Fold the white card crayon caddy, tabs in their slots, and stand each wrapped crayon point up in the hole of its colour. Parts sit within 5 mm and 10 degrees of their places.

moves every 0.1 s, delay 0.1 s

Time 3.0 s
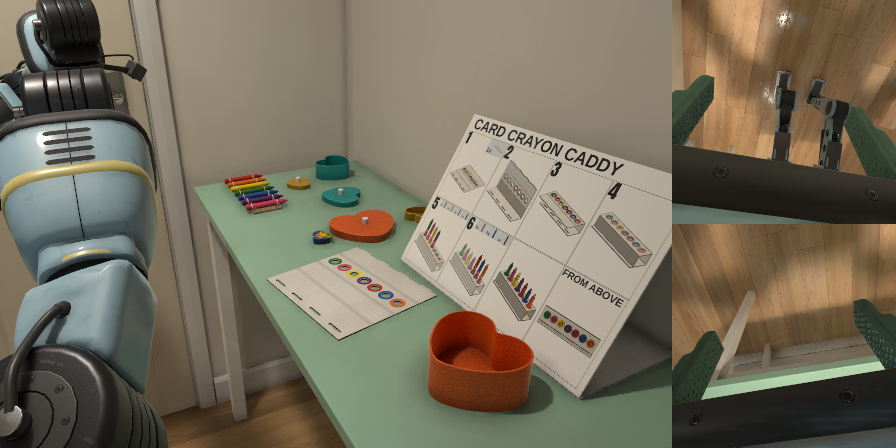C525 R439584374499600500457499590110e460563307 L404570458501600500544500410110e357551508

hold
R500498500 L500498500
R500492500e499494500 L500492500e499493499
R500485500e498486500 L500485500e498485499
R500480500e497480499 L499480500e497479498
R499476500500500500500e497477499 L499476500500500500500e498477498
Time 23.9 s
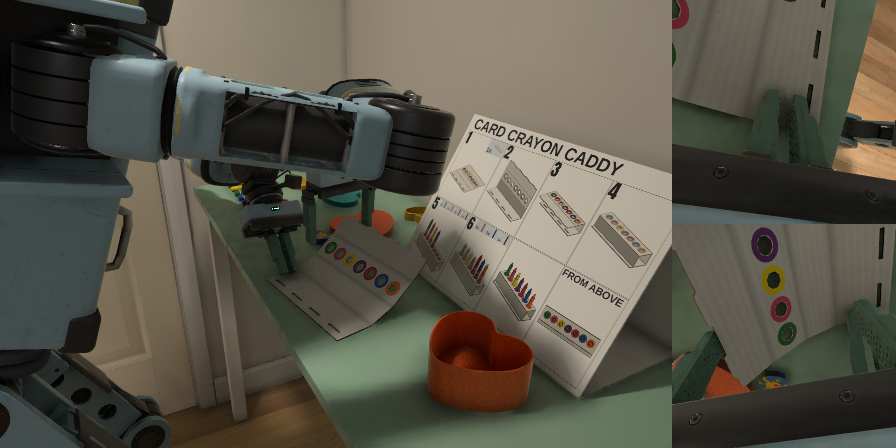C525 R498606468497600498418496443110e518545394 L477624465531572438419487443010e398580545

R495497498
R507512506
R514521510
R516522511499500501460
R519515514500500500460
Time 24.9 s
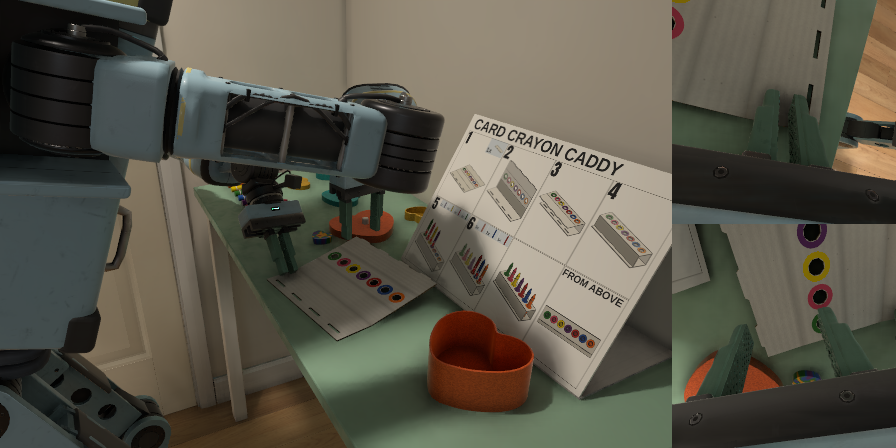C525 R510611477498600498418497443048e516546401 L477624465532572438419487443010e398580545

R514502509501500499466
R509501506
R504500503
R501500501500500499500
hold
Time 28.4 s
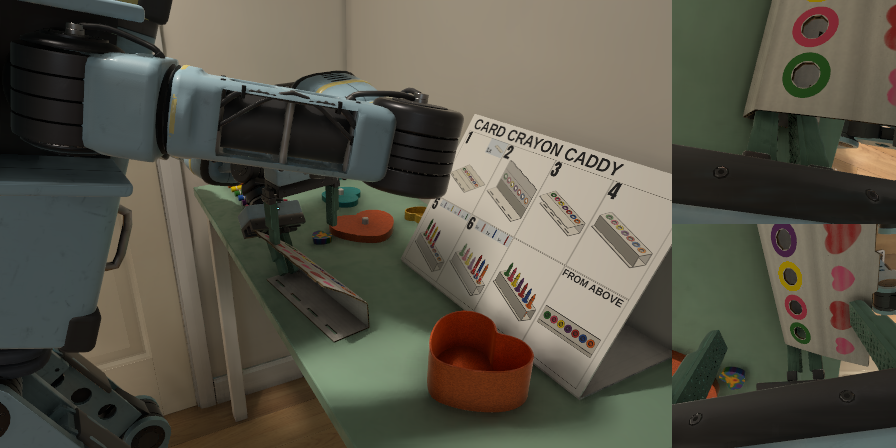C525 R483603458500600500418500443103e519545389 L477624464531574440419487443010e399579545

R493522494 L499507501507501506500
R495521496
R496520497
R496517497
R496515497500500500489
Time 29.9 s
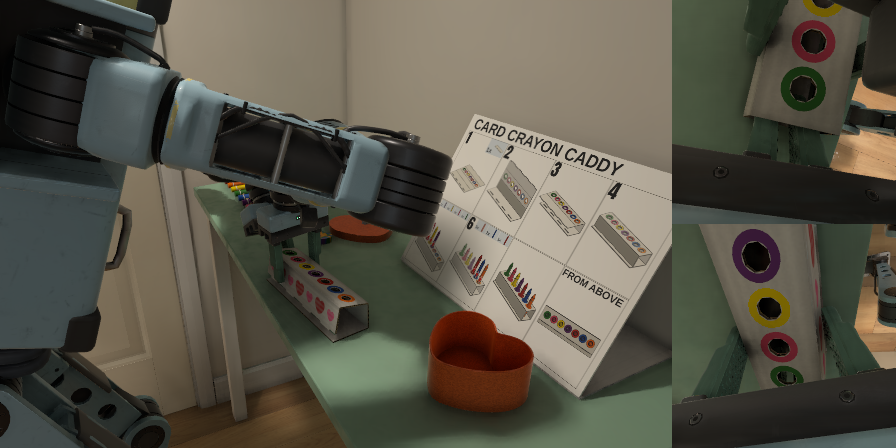C525 R480620456501600501418501443059e516554388 L477625464526579445419487443010e403578544

R500505499
R499505498
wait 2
L500506501500500501500
R498506498499499501503 L499506501498499499500
R498507498 L499506502497499498500
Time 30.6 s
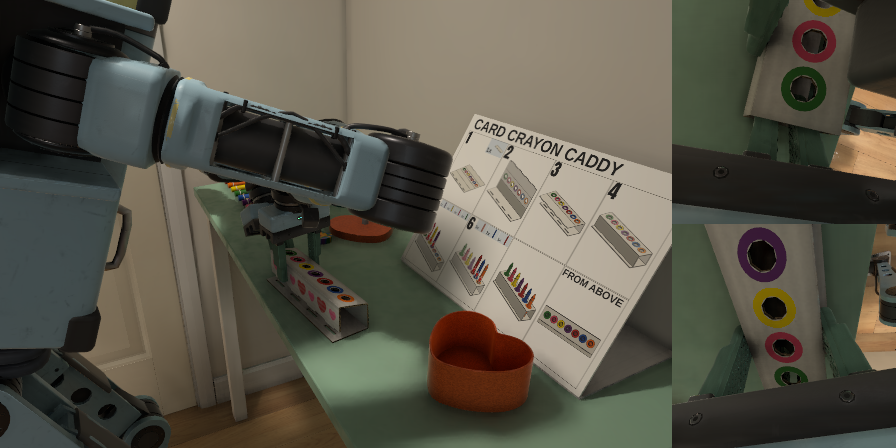C525 R481621456501600501418501443054e516554388 L477625464526579444419487443010e403578544

R499507499499499501496 L500506502496499498500
R500507499 L500506502496499498500
R500507499499500501495 L500506501496499498500
R499508498 L500506501
R498509498
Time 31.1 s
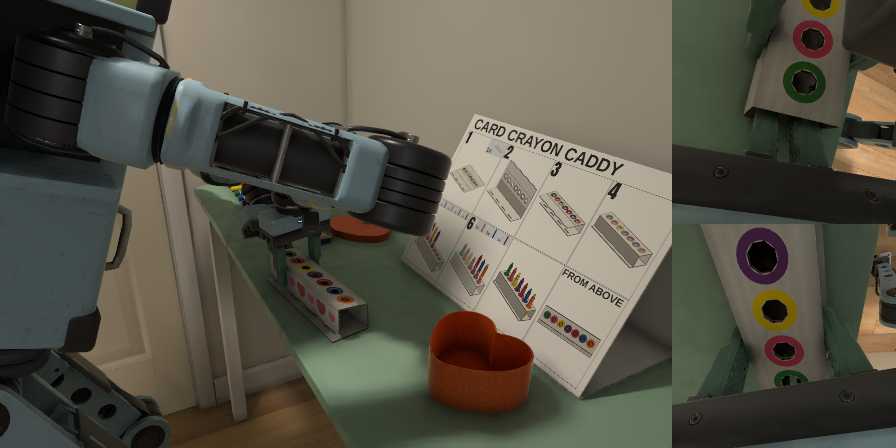C525 R481622456501600501418501443055e516554388 L477624464532571438419487443010e397580545

R498510498498499501500 L500506501
R498510498
R498510498
R498511498
hold
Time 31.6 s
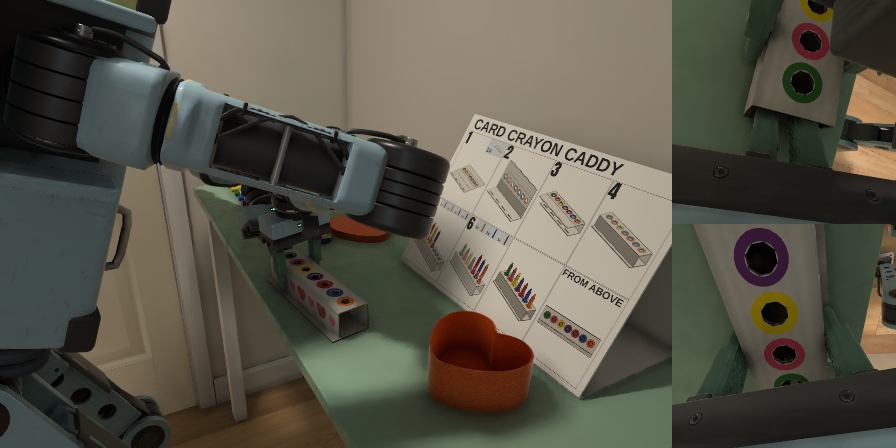C525 R481624456501600501418502443056e515555388 L477624464533571437419487443010e397580545

hold
hold
hold
R498507498499499501509
hold
hold
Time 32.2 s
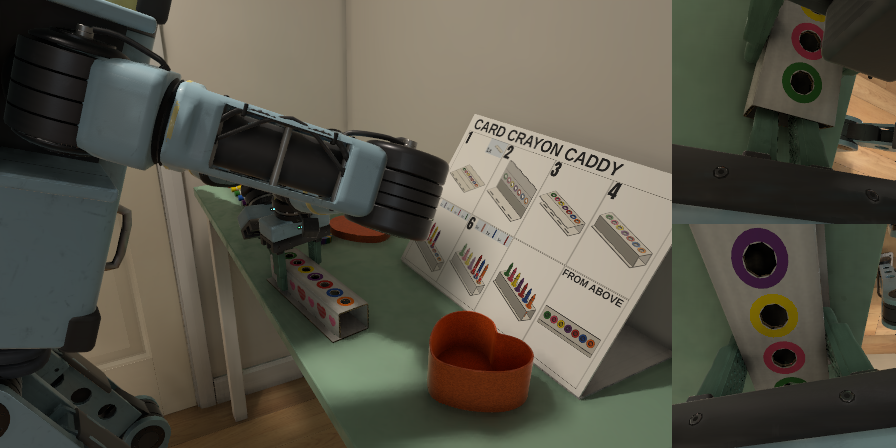C525 R481625456501600501418502443056e515556388 L477624464533571437419487443010e397580545

hold
hold
hold
R501495500500500500521 L499502502
R501488500 L497497504501500502490
R501478501 L493494510504500503500
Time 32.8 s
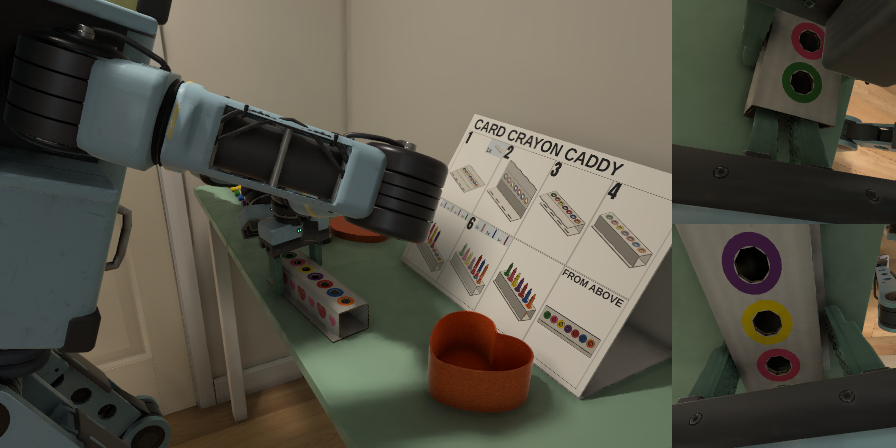C525 R480626456500600500418500442071e515556388 L477624465532571437419487443010e397580545

R500471501 L489491515508501506500
R499466500 L486483518512502509500
R500463499500499501500 L486475520513501510500
R502465499501493504500e507479495 L489473525510496511500
R504471499502486506525 L491475530507490513522
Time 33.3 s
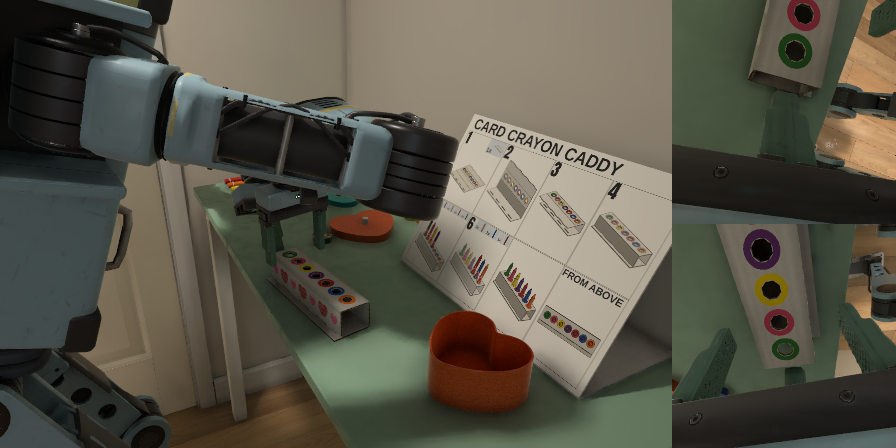C525 R480609456500600501418500442085e518549388 L471616473523583449420486442000e399572550

R509475498503483507500 L492478535505486513500
R514478496504482508500 L492480538505485512500
R519481494503483508500 L491484539505486512500
R522484493503483508500 L491485539505486512500
R523487493503483508500 L491487540505486512500e491480511
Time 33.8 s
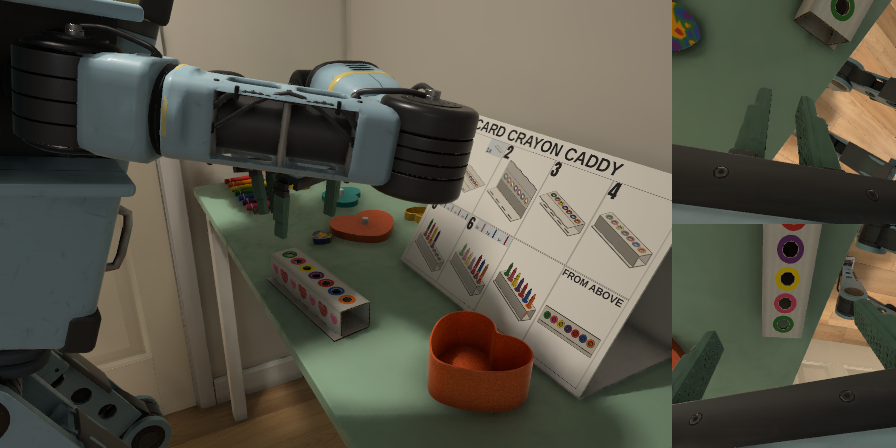C525 R486595454486599504440495420110e520541379 L466605492513592463440478423022e397562558

R524490492503483508500 L491489540505486512500e491480510
R525491492504483507500 L490490541504486512500
R525492492504482507500 L490491541504486512500
R525491492503482507500 L491491541505486512500
R525491491503483507500 L490493541505485512500
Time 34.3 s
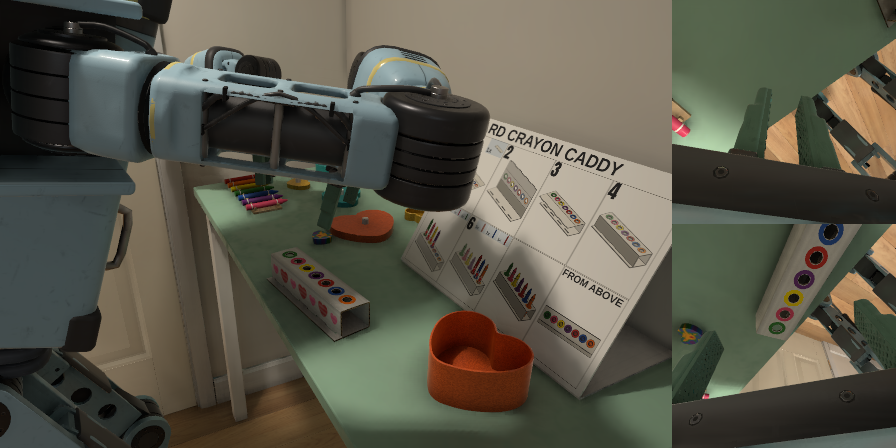C525 R499589450470595504470494405110e520538370 L461598514501596473469474408022e392552563

R525491491503483508500 L490493541505485512500
R524491491503483508500 L490494541505486512500
R522490493503484506500 L490495541505486512500
R518490494503487505500 L490496542505486512500
R512493496502491504500 L490496541505486512500
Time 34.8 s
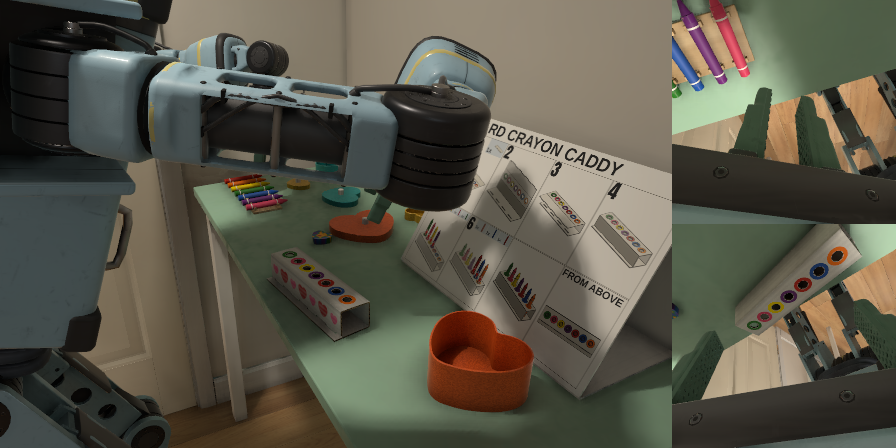C525 R513584445457590497501498400110e520538371 L456594537486597480501480402022e389547565

R508496497501494502500 L490497541505486512500e502489503
R504499498500497501500 L490499541505486512500e504484503
R501500500 L490501540505486512500e505482502
L491503536505487510500e507485501
L492506530504489509500e508493500
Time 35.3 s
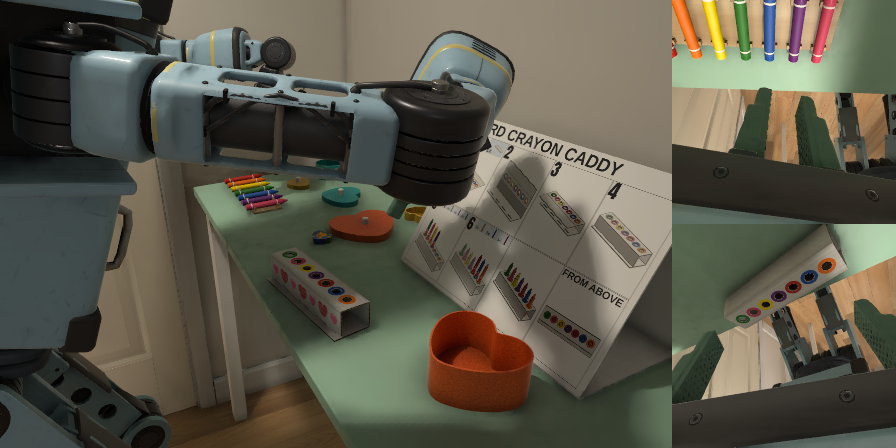C525 R516581444453588495512500401110e520537372 L450593559469593482531491405022e390540567

L495505521503492506500e507498499
L497503513502496504500e505497499
L498501506501498502500e502496500
hold
hold
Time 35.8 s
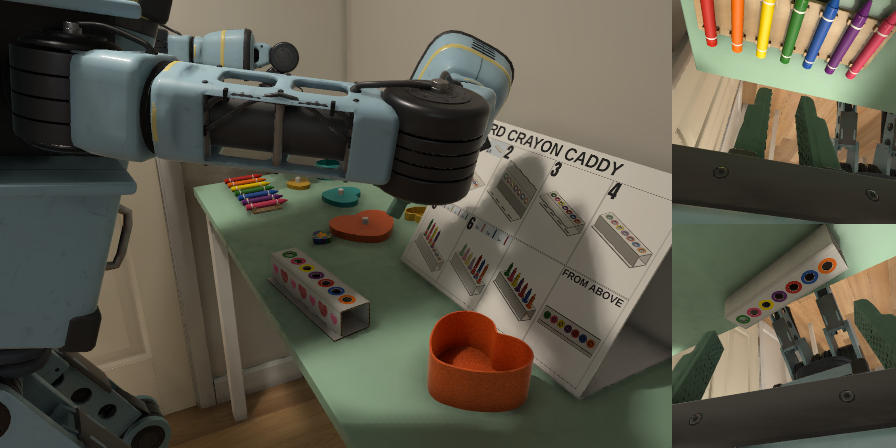C525 R516582444453588495511500401110e520537372 L448595569462591481543500410022e393537566

L501500500
hold
L499502502
L493510514
L488519527
